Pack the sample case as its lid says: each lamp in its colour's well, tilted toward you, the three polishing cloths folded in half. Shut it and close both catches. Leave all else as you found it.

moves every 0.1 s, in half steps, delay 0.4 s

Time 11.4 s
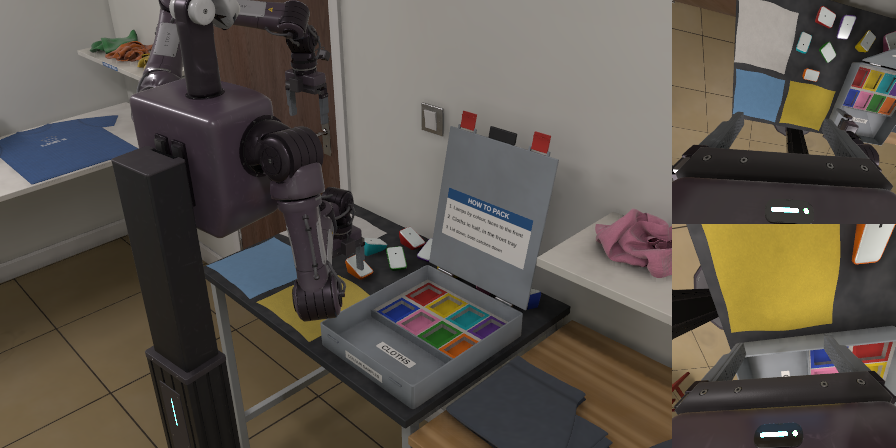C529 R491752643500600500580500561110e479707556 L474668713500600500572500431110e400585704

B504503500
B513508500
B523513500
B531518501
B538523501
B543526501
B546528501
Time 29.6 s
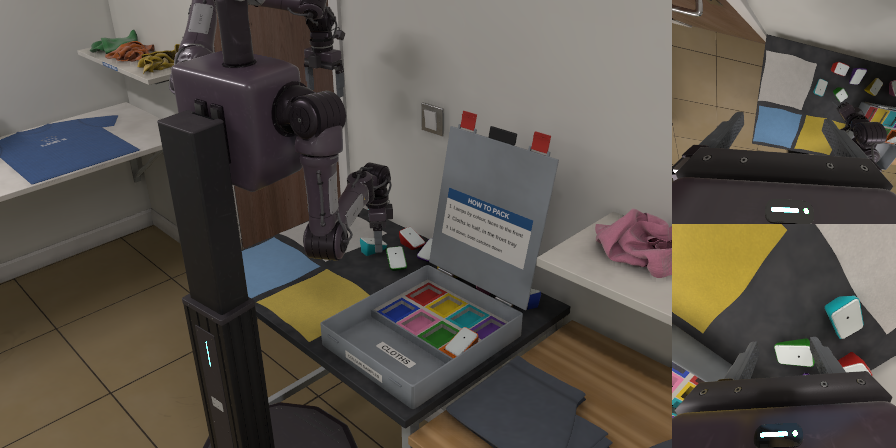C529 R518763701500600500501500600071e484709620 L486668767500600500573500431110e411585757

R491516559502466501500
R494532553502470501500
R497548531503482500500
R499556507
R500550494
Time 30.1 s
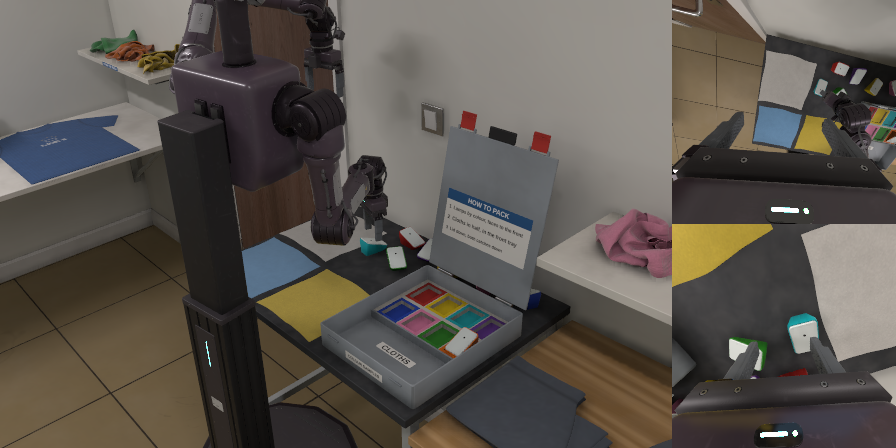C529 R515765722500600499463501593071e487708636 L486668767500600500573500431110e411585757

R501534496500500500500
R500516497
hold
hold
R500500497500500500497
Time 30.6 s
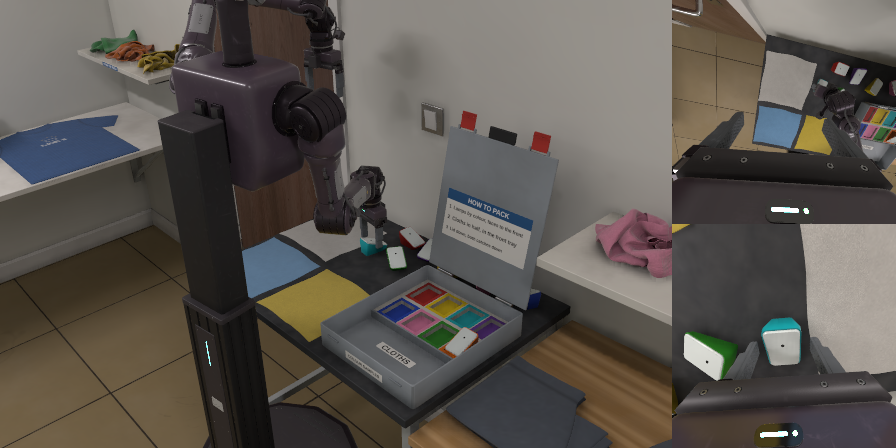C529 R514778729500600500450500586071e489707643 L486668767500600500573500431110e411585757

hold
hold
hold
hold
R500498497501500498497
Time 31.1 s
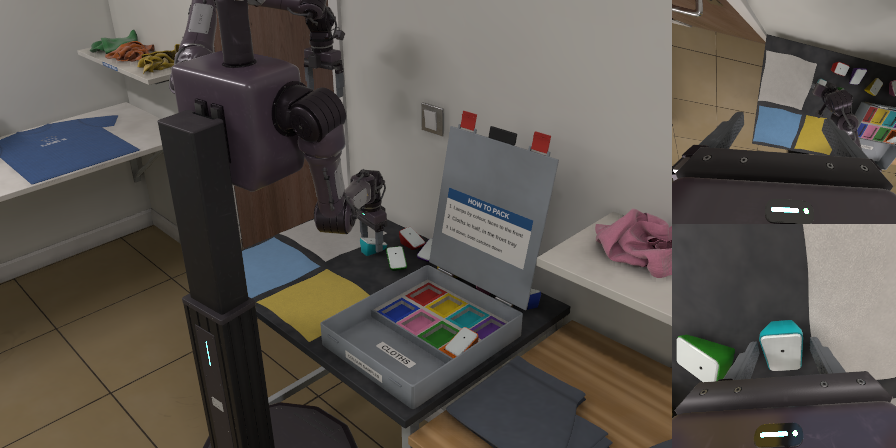C529 R514780729499600499450500586071e489706644 L486668767500600500573500431110e411585757

hold
R500498497500500500497
hold
R498498499500500500497
hold
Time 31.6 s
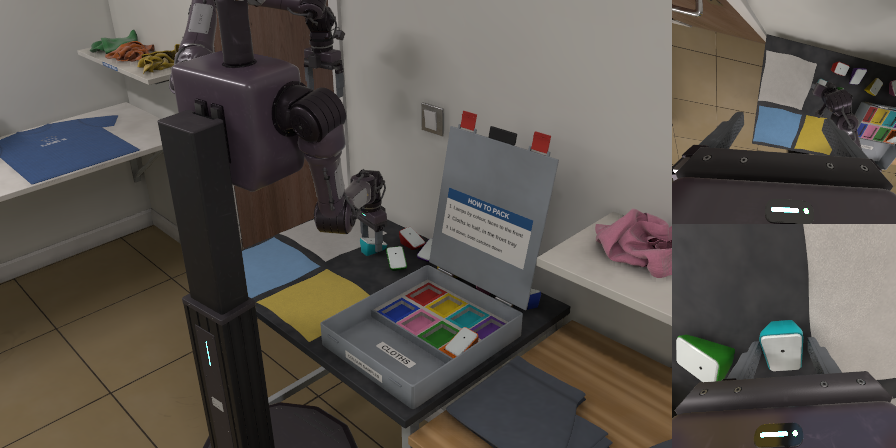C529 R514780729500600500449500586065e489706644 L486668767500600500573500431110e411585757

R500500497502500501497
hold
R500498497500500500497
hold
R501498498500502500497
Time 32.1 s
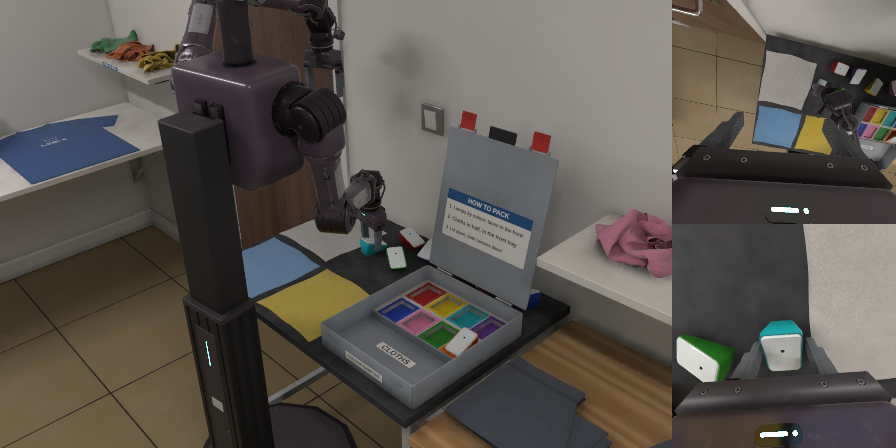C529 R514780729500600500449500586059e489706644 L486668767500600500573500431110e411585757

hold
R500498497500500500497
hold
R500498497500500500497
R498498499500500500497
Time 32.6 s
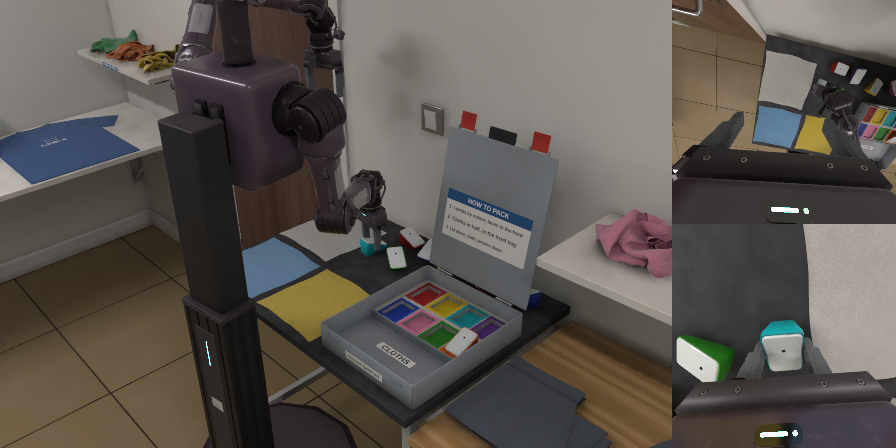C529 R514780729499600500450500587050e489706644 L486668767500600500573500431110e411585757

R498498499500500500497
hold
R500500497501500498497
hold
hold
hold
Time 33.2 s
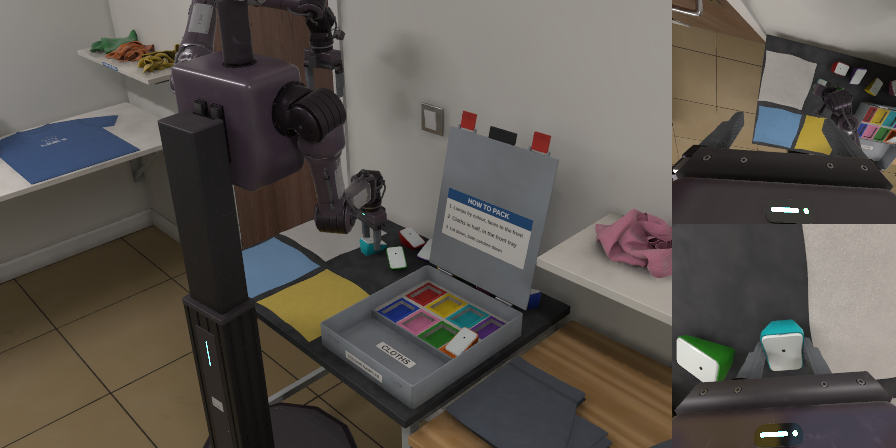C529 R514780729499600500450500587049e489706644 L486668767500600500573500431110e411585757

hold
R500482497
R500462497
R500440497
R500426494
R502426483500508500500
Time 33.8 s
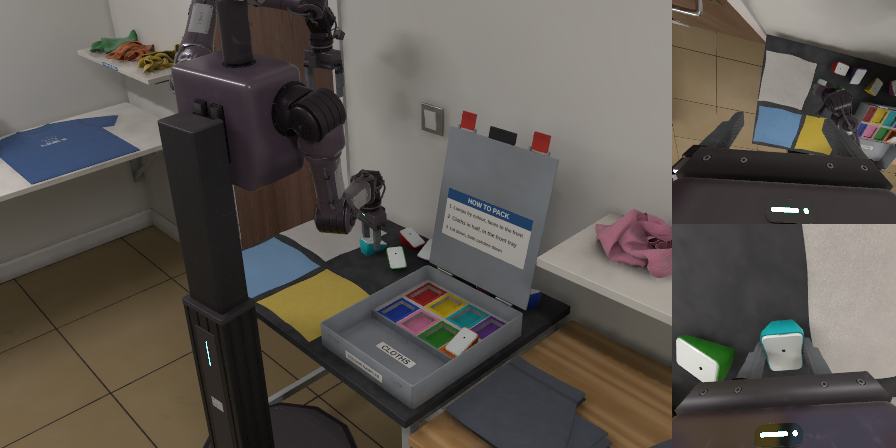C529 R514780730500600500450500587049e489706644 L486668767500600500573500431110e411585757

R505438467499518502500
R507462453499528502500
R506484441500534500500
R507496437500536500500
R507496437500538500500e500504455
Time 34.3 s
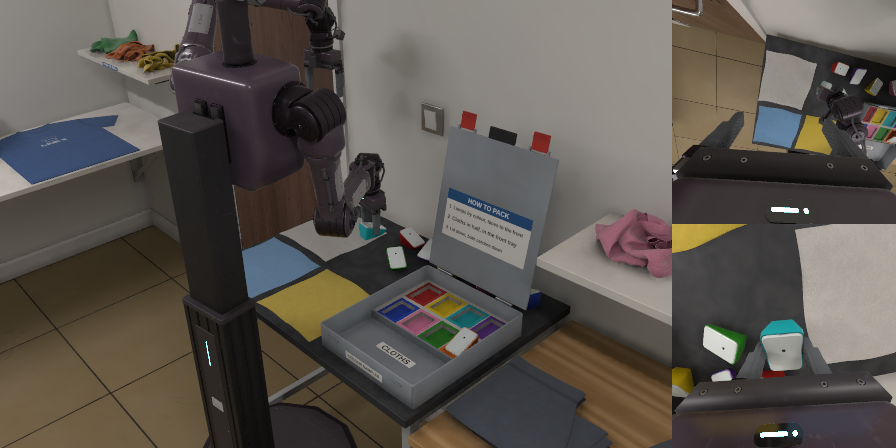C529 R514764728500600500452500588049e488707640 L486668767500600500573500431110e411585757

R507496437500538500500
R506496439500536500500
R507494440498536499500
R507494440498536499500
R507496437500536500500
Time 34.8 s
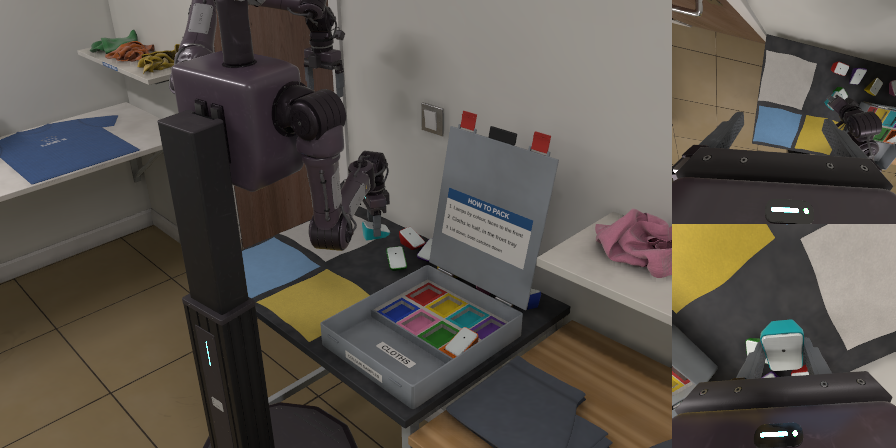C529 R516759713500600500482500598049e486709627 L486668767500600500573500431110e411585757

R507496437500536500500
R509496444500536500500
R511498448499536502500
R514498451499536502500
R517498453500536500500
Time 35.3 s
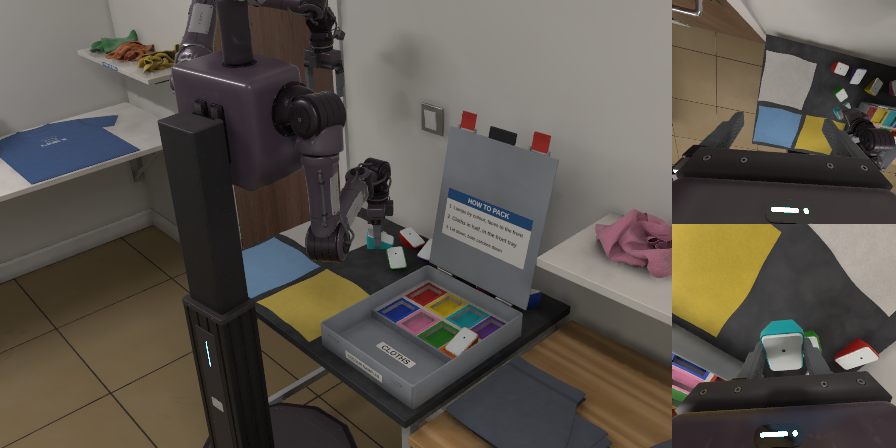C529 R518758696500600501518499598049e484708613 L486668767500600500573500431110e411585757

R518498455498536499500
R517500456498536499500
R517500453500536500500
R515498455500536500500
R517498456500536500500
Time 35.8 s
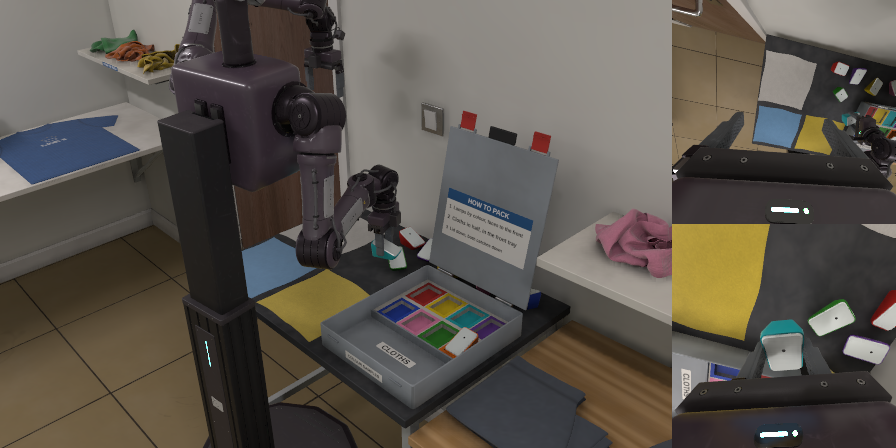C529 R522757682499600501551500586049e479706604 L486668767500600500573500431110e411585757

R517500456500536500500e491496492
R517500456500536500500
R517498453498534499500
R517498453498536499500
R518500455500536500500
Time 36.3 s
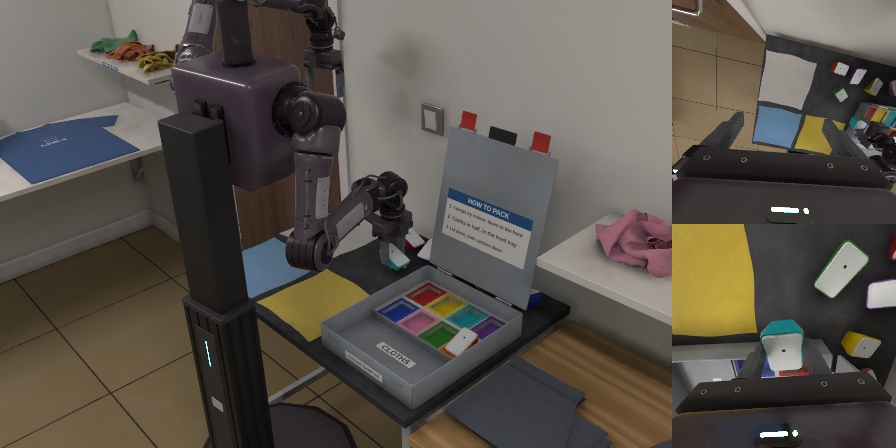C529 R527757670500600501578500563049e473705600 L486668767500600500573500431110e411585757

R518500458500536500500
R521500460500536500500
R530500462500536500500
R538500469500536500500
R542500470498536499500
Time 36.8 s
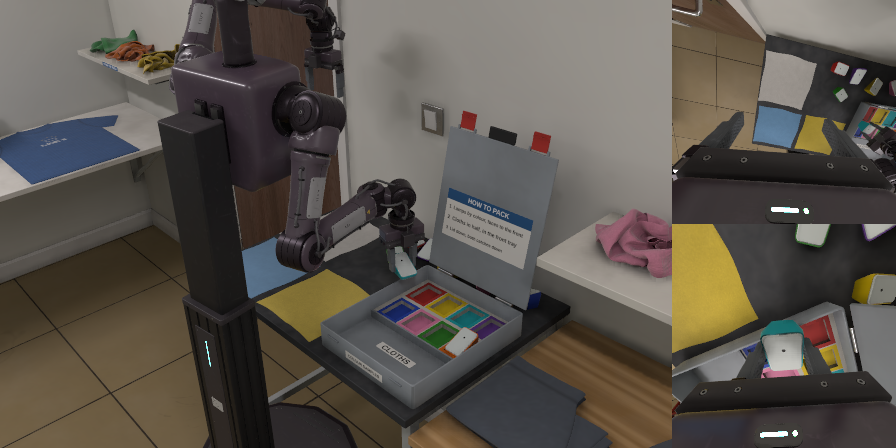C529 R532757657500600501595500533049e468703599 L486668767500600500573500431110e411585757

R542502470498536499500
R542502470500536500500
R541500472500536500500
R541500472500536500500
R542500470500536500500e540508511
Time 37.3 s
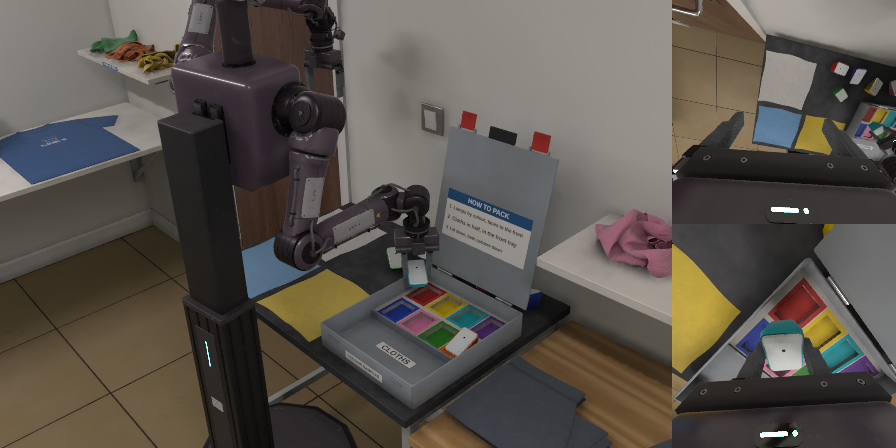C529 R540757649500600501600500501049e468705604 L486668767500600500573500431110e412585757

R543500471500536500500
R543500471498536499500
R542500470498536499500
R539500470500536500500
R541500472500536500500
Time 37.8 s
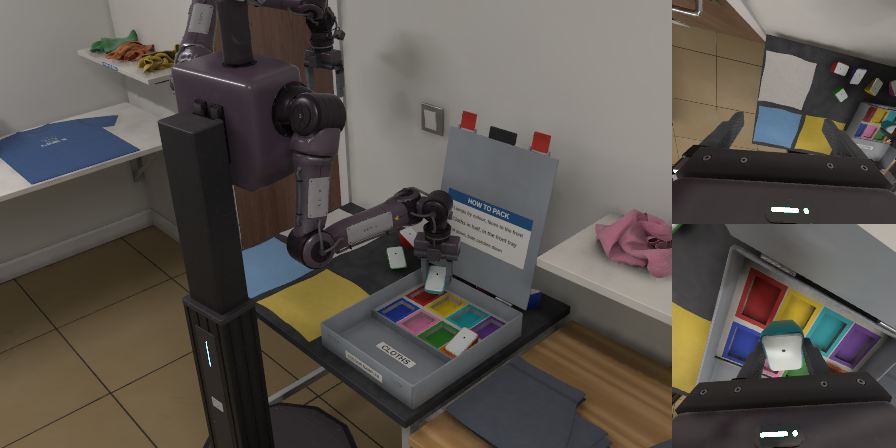C529 R552758641500600501594500466049e476707609 L486668767500600500573500431110e411585757

R539504473498534499500
R532526478498528499500
R523548483500520500500
R509556492
R498554499
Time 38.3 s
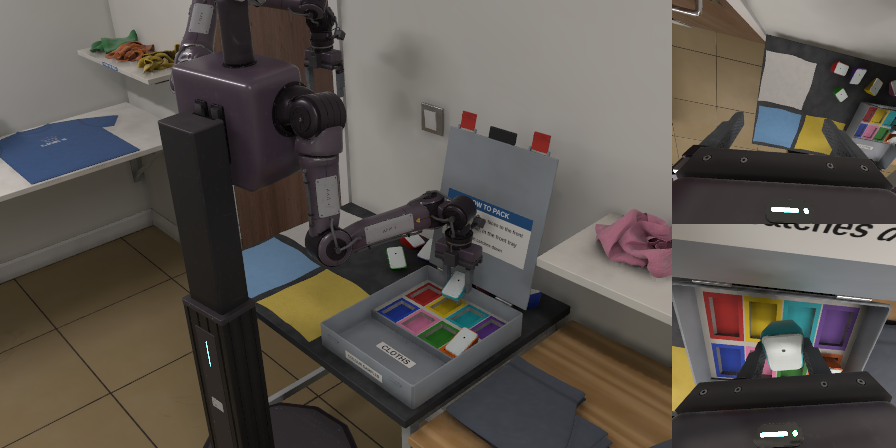C529 R566759632500600500574500433049e485708612 L486668767500600500573500431110e411585757

R494544500
R496532502
R497522500
R498514499501500498509
hold
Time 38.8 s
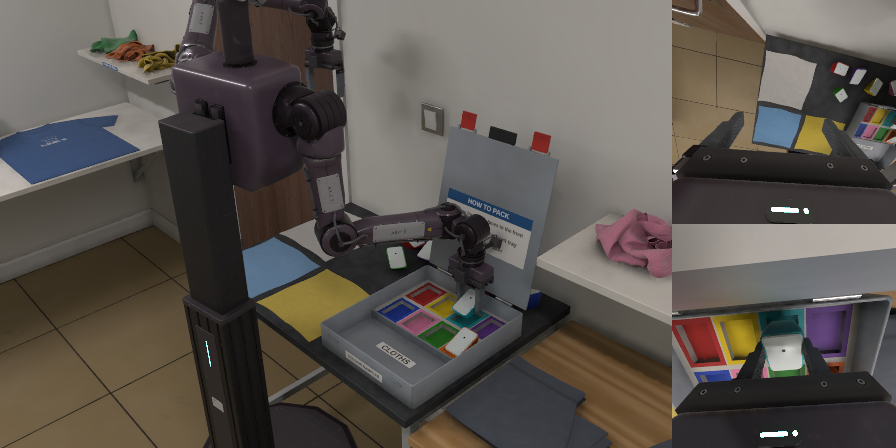C529 R572771629500600500563500422049e488709627 L486668767500600500573500431110e411585757

hold
hold
hold
hold
hold
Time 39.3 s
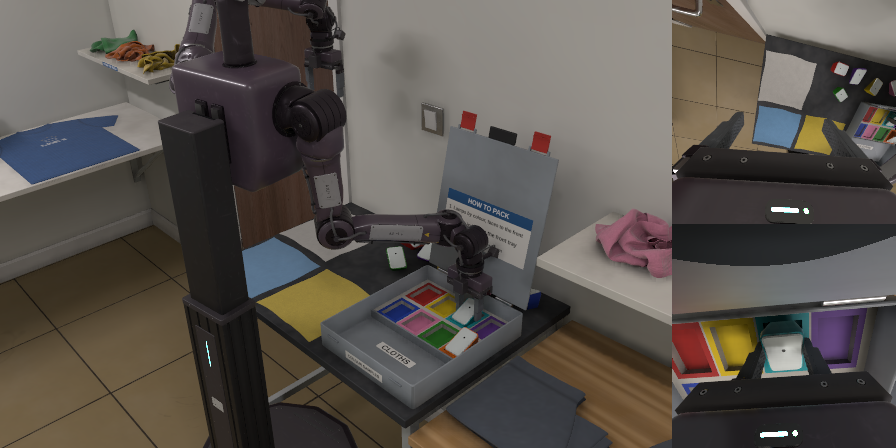C529 R571777629500600501563500423049e488709634 L486668767500600500573500431110e411585757

hold
hold
hold
R500498497
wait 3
R498482499
R498462499
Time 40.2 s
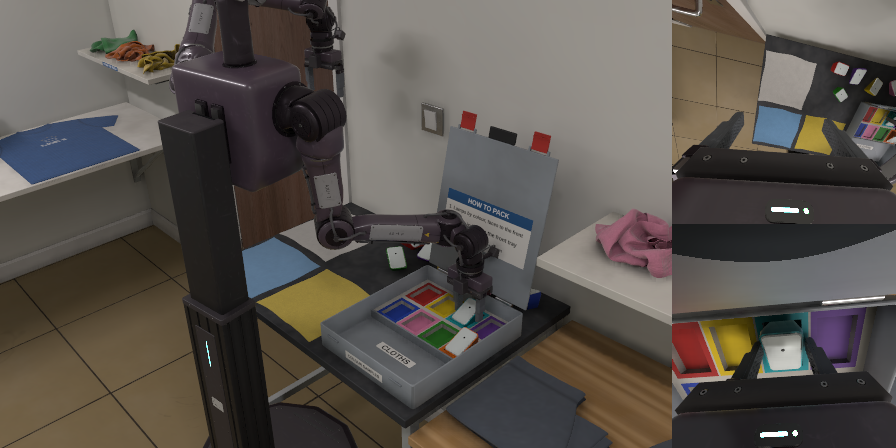C529 R571777629500600500563500423058e488709633 L486668767500600500573500431110e411585757

R498444499
R492434506500498500503
R469448529500488500500e497498431
R446470553500476500506e481496449
R434486567500470500500
R431494570500468500509
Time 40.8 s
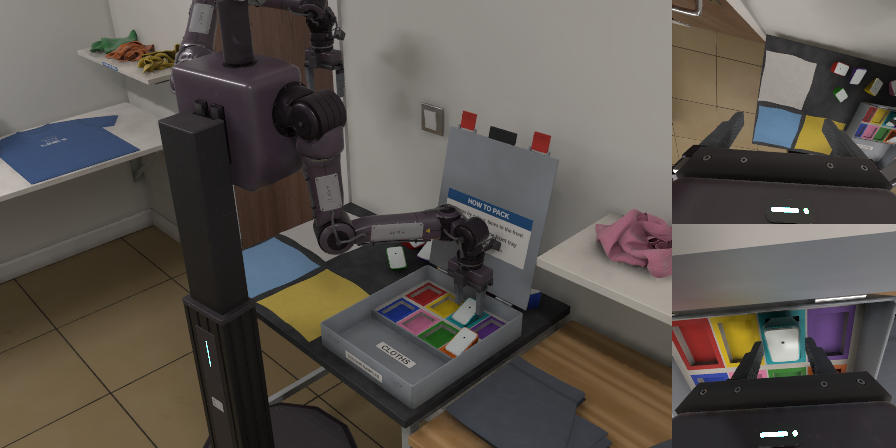C529 R572769629500600500563500423058e488709626 L486668767500600500573500431110e411585757

R431498570500468500500
R434498570502468501503
R433498569502470501500
R436498564500472500500
R462498538500482500500
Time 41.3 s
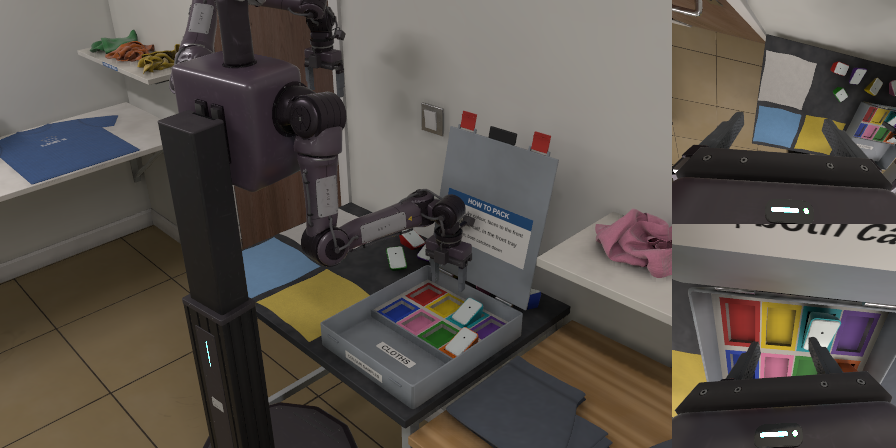C529 R558762643501600500579499438067e482708612 L486668767500600500573500431110e411585757

R488498511502494501500e483500504
Re471500512
Re472500510
Re477498509
Re479498509
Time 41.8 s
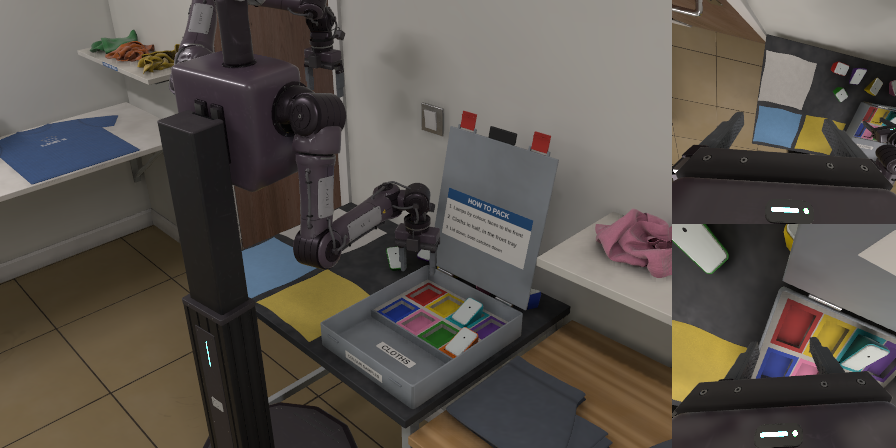C529 R542761660501600499592499460070e479707606 L486668767500600500573500431110e411585757

R497498503500498500503e482498508
R479500530500486500500e493500502
R463500561500474500500
R464498578501468498500
R476498582501464498500
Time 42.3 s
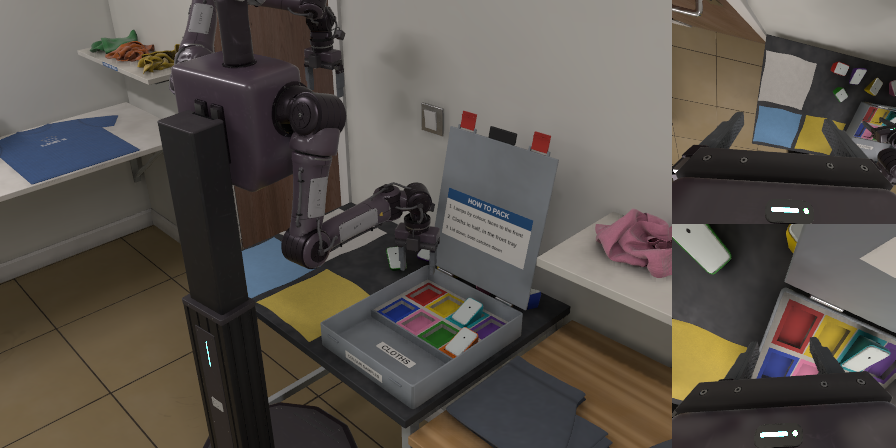C529 R542761660500600500592500461070e471707608 L486668767500600500573500431110e411585757

R483498583500464500500
R483498583502464501500
R483498583502466501500
R483500583500466500500
R496502584500466500500
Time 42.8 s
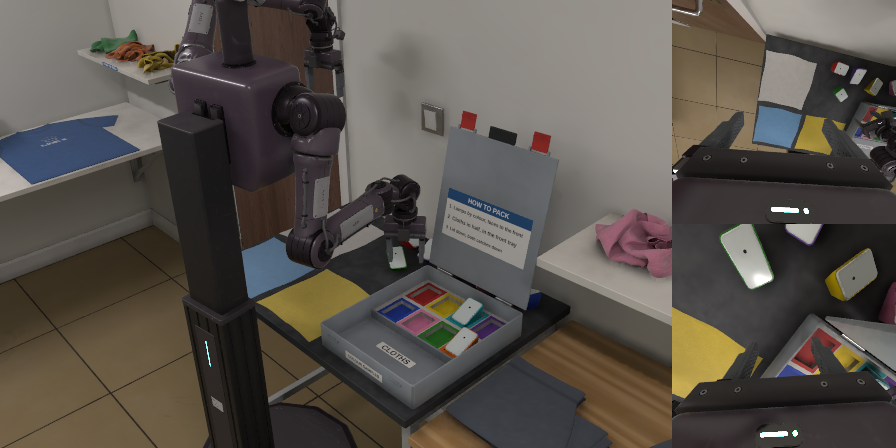C529 R535761676501600500599499484073e475707609 L486668767500600500573500431110e411585757

R512504587502466501500
R523506589503468500500
R533508587503470500500
R537508585500470500500
R537510582500472500500
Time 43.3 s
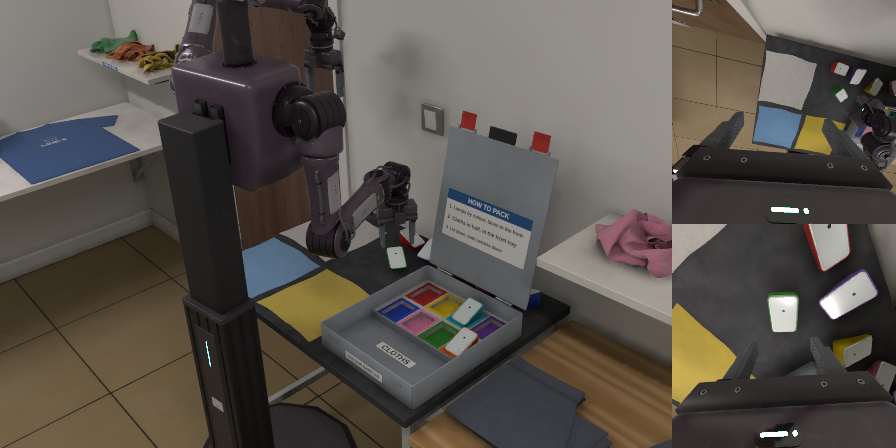C529 R532762700500600499598500517073e485709623 L486668767500600500573500431110e411585757

R534520577503474500500
R529534567503476500500
R517548539501486498500
R505556510
R501550496
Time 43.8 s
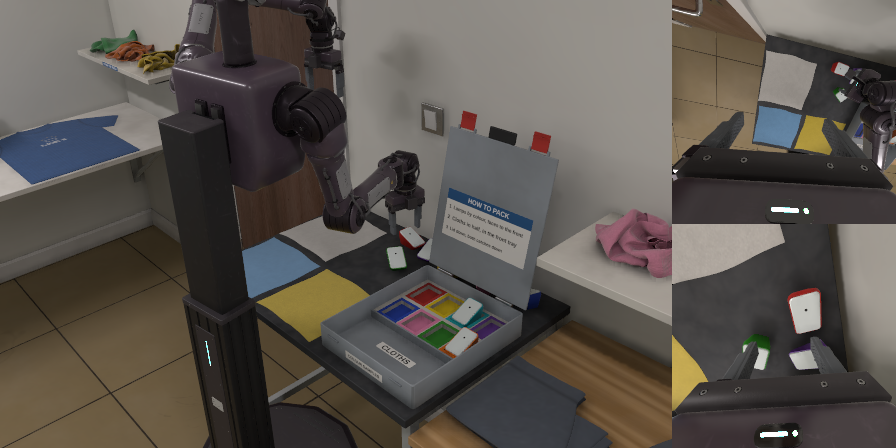C529 R541765725500600499589501546073e496705646 L486668767500600500573500431110e411585757

R500536494
R498518496
hold
hold
R500500497500500500497
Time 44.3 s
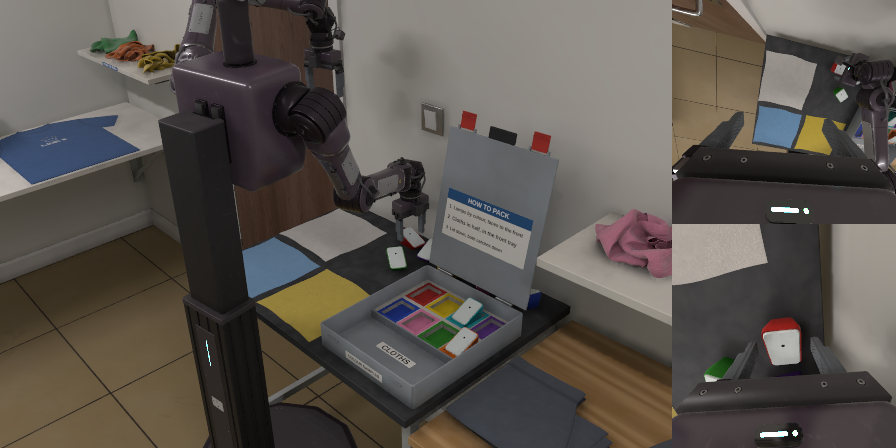C529 R545777735500600500583500556073e502699658 L486668767500600500573500431110e411585757

hold
hold
hold
hold
R498498496500500500497
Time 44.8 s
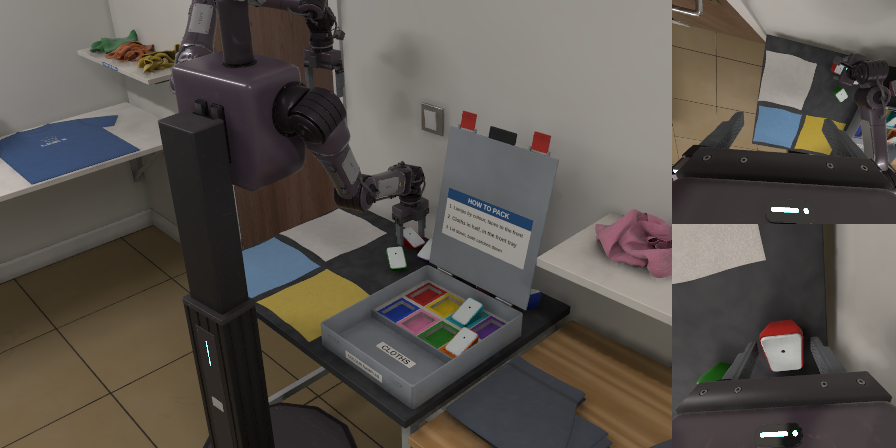C529 R545780735500600500583500555073e502698659 L486668767500600500573500431110e411585757

hold
R500498497500500500497
hold
R500496497502500501497
hold
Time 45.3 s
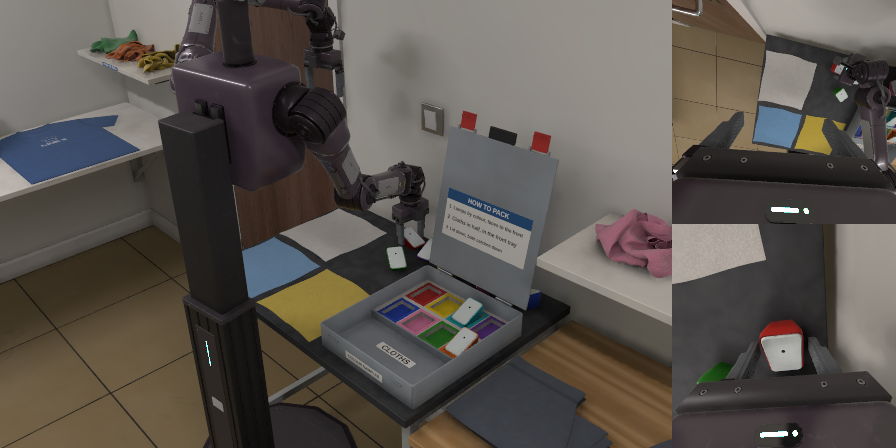C529 R545780735500600500583500555067e502698659 L486668767500600500573500431110e411585757

R498498499500500500497
R498498499
R500498497501500498497
hold
R500498497500500500497
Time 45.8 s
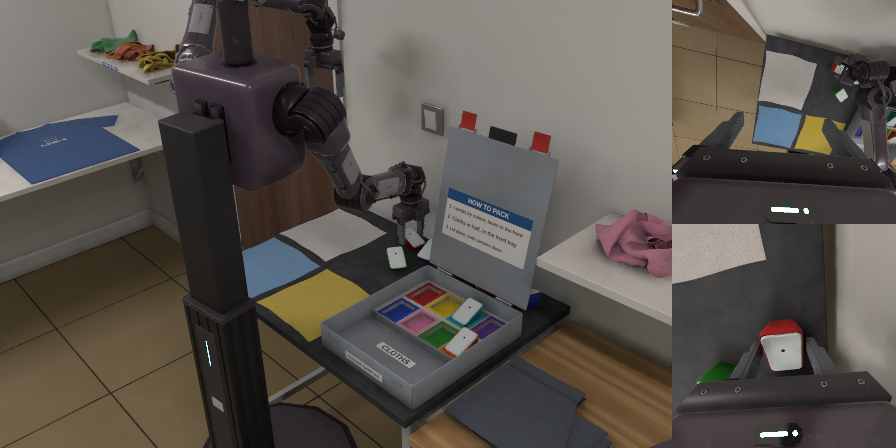C529 R545780735499600500583500556061e502698659 L486668767500600500573500431110e411585757

hold
R498498499500500500497
hold
R498498496500500500497
hold
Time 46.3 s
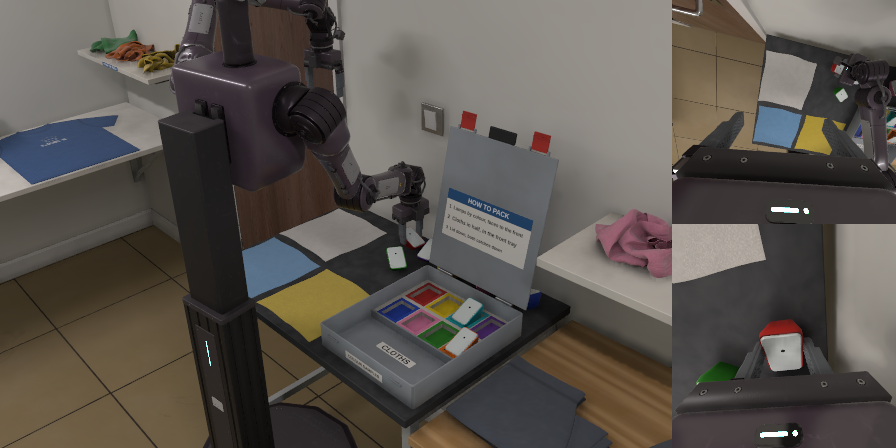C529 R545780735500600500583500556052e502698659 L486668767500600500573500431110e411585757

R500498497500500500497
R500498497500500500497
R500498497500500500497
hold
R500498497500500500497
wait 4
R498498496
hold
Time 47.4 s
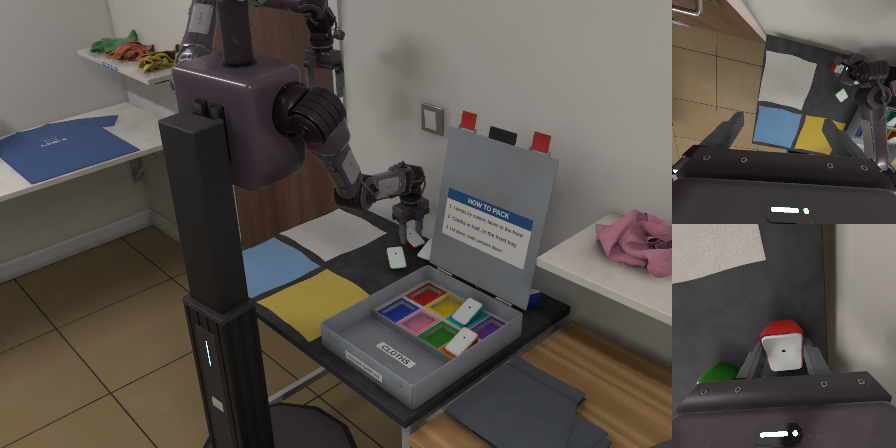C529 R545780735500600500583500556049e502698659 L486668767500600500573500431110e411585757

hold
R500480497
R500460497
R500440497
R497426492500502500500
R488432474500512500500
R481450455500524500500
R476470439500532500500
R473484434500536500500
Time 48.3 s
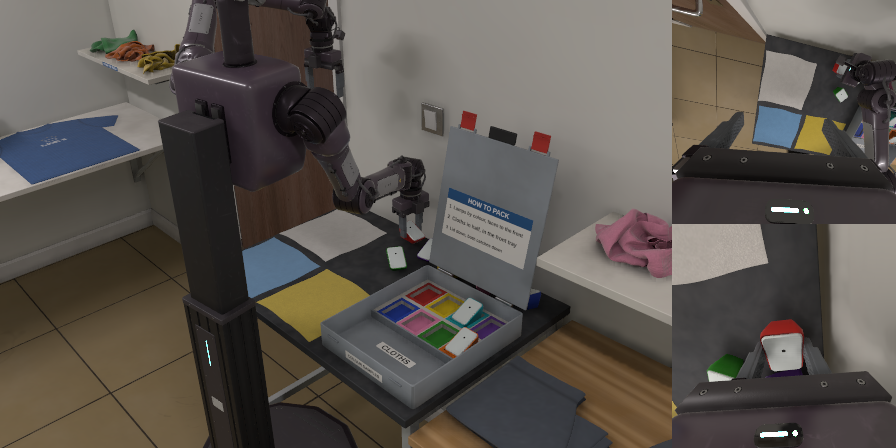C529 R545772735500600500583500556049e501700657 L486668767500600500573500431110e411585757

R470492431500538500500
R470492431499538502500
R471492433499536502500
R471490433500536500500
R474492432500536500500e489504443
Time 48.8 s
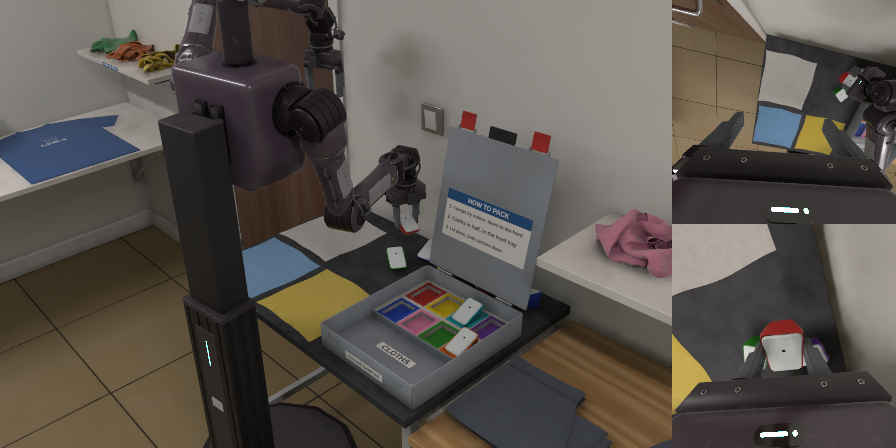C529 R540760722500600501594499535049e494706643 L486668767500600500573500431110e411585757

R481494430500536500500e492500445
R491496428499538502500e486500448
R501498429499538502500
R506500429498536499500
R508500427498536499500
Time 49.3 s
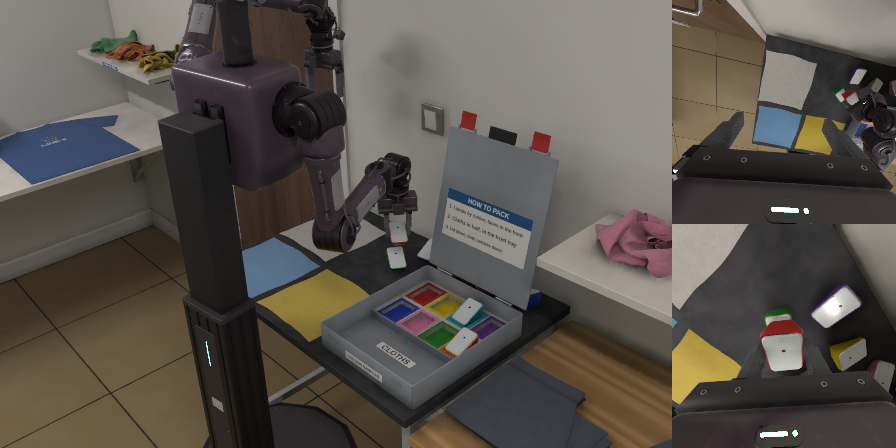C529 R532758704500600501600500499049e488709625 L486668767500600500573500431110e411585757

R505500427500536500500
R509500428500536500500
R523500430500536500500
R539502433499536502500
R552504434499538502500
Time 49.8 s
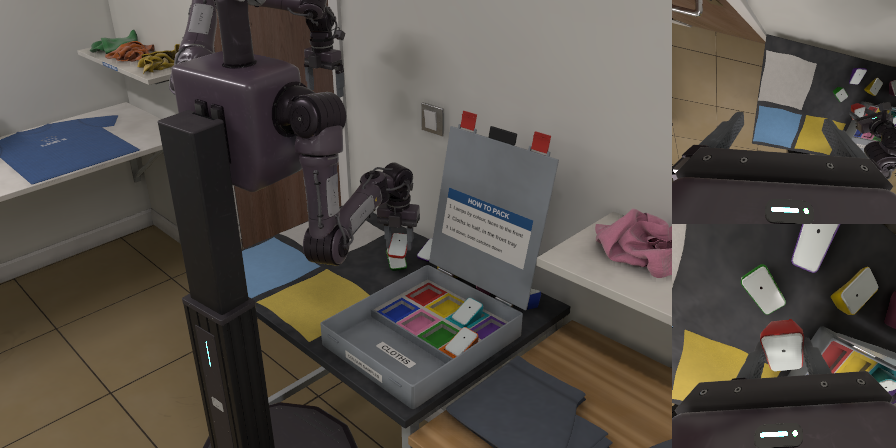C529 R532758684500600500593500464049e482708611 L486668767500600500573500431110e411585757

R555508437498536499500
R543528450498528499500
R529548464500518500500
R513556482500510500500
R501556496
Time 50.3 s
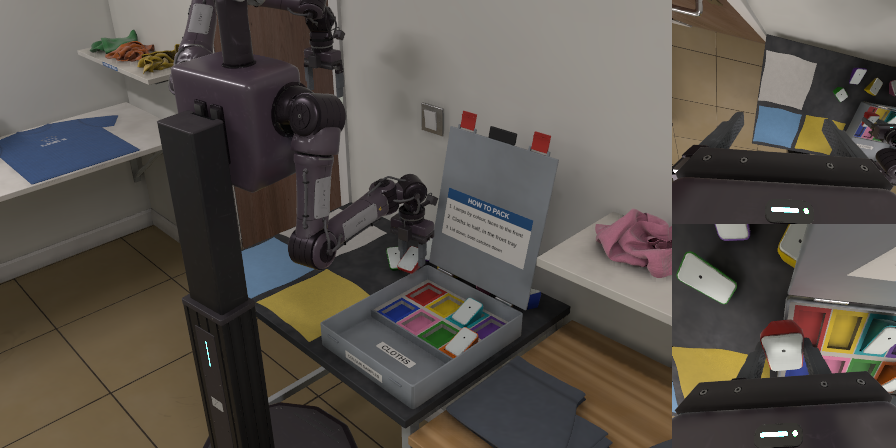C529 R541758665500600500575501433049e475707607 L486668767500600500573500431110e411585757

R497546500
R498532499
R498522499
R498514499500500497509
R498506499
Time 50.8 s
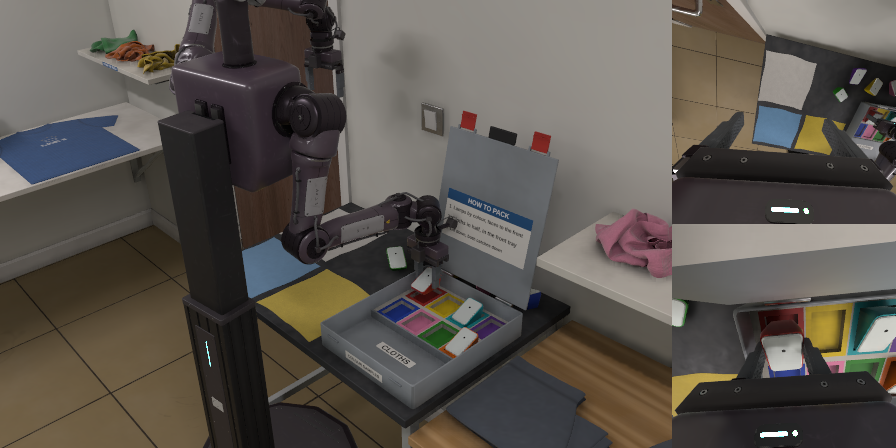C529 R548771657499600500563501422049e470708618 L486668767500600500573500431110e411585757

R498500499500500500500
hold
hold
hold
hold
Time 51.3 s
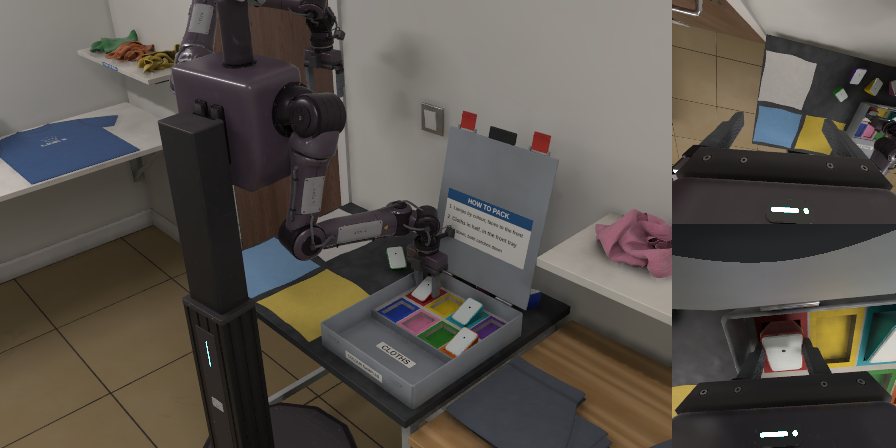C529 R548777657501600500563500422053e469708621 L486668767500600500573500431110e411585757

hold
hold
R499500502
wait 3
R498482499
R498462499
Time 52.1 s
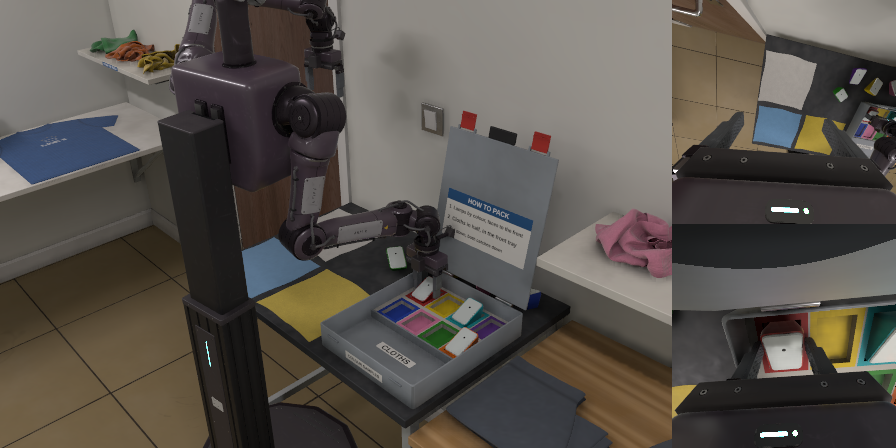C529 R548777657500600500563500422058e469708621 L486668767500600500573500431110e411585757

R497442497
R492432503500498500507
R471450530500496500500
R453474552502494501500
R464490538
Re502500501
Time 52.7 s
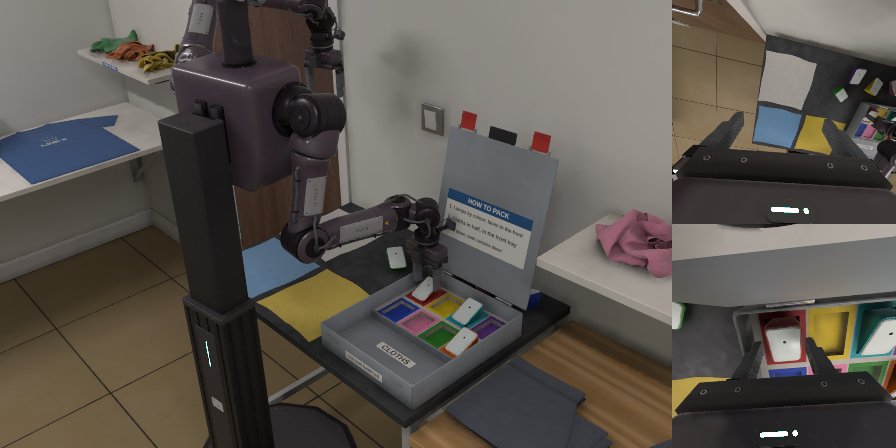C529 R548769658501600500563500422058e471708616 L486668767500600500573500431110e411585757

R499500502500500500500e492500506
Re486498507
R488500514500498500507
R465500546500496500500e508502499
R457500574500494500500e526506507
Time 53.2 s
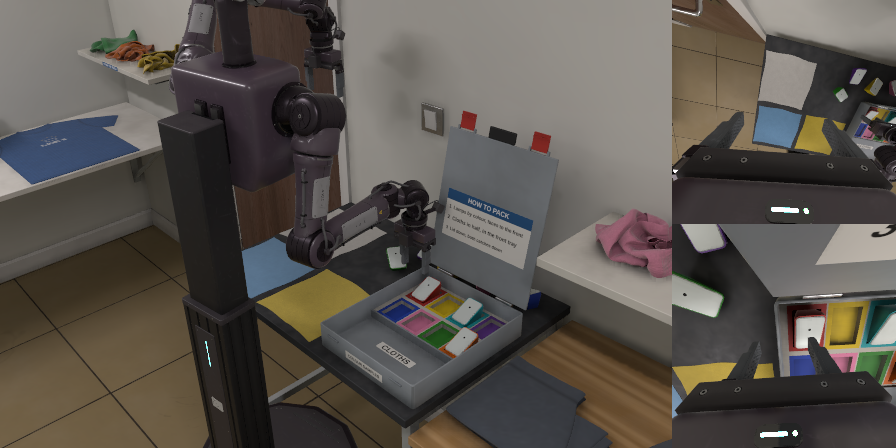C529 R541762666500600500565500424065e474707609 L486668767500600500573500431110e411585757

R468498589500492500500
R484498595500492500500
R495500597502492501500
R513502588502492501500
R546504572
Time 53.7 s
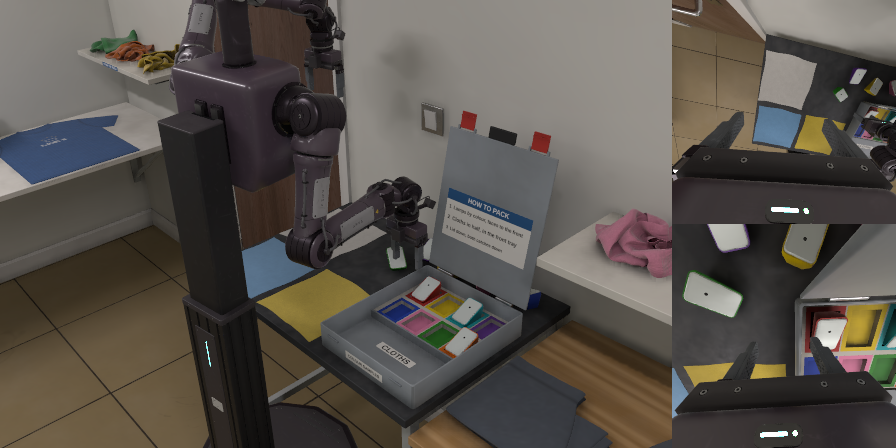C529 R535762675500600500568500426072e475707609 L486668766500600500573500431110e411585757

R569506560
R576508556503498500500
R575514551
R568526546
R552540535
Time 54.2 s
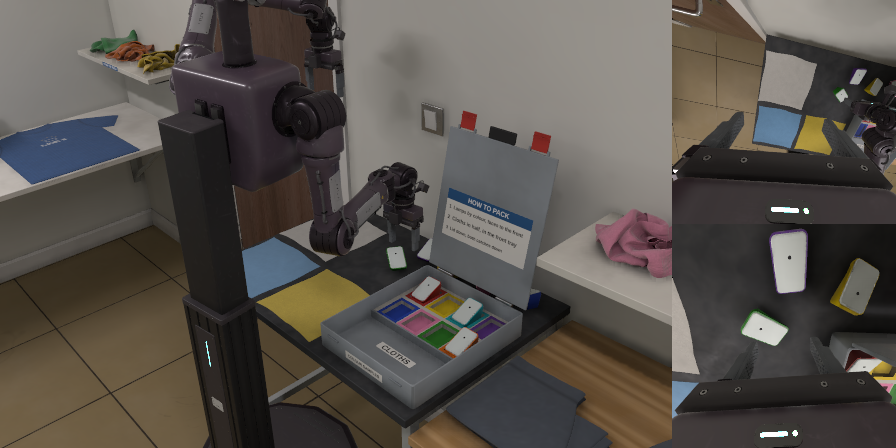C529 R538763700500600499572499431072e488709626 L486668767500600500573500431110e411585757

R524552515
R504554501
R498544496
R498528496
hold
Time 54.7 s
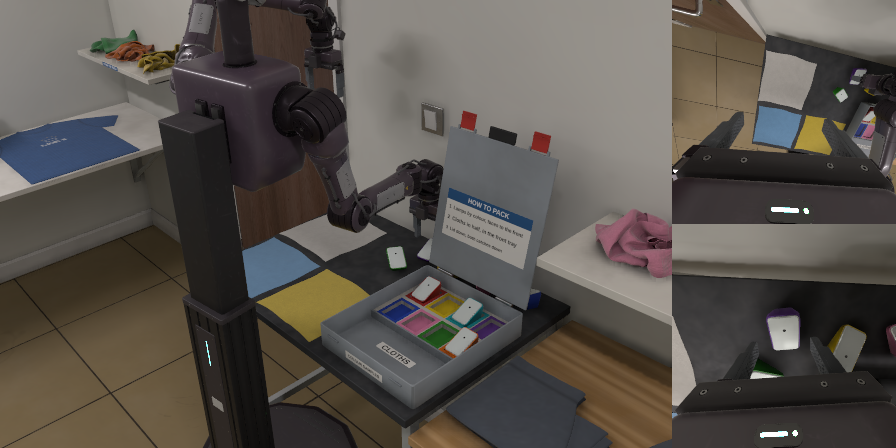C529 R556768713500600500573500431072e498705646 L486668767500600500573500431110e411585757

hold
R498498499500500500497
hold
hold
hold
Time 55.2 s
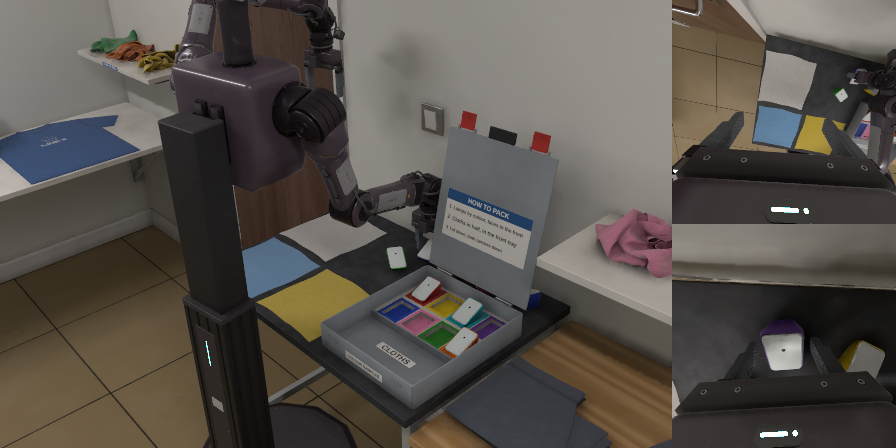C529 R558780714500600500573500431072e499703649 L486668767500600500573500431110e411585757

hold
R500500497500500500497
hold
R500498497500500500497
hold
